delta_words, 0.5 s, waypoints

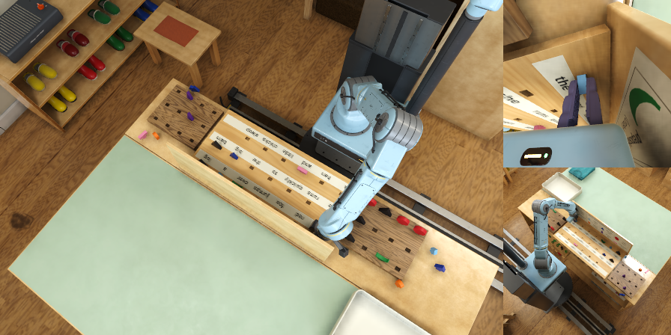R 138 1322 272, -21 98 0, -55 -12 -82, 11. Base. Camera 1342, -6 93 37, 100 6 0

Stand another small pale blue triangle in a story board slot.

R right 0 tipaway 0 open 11 B500500500
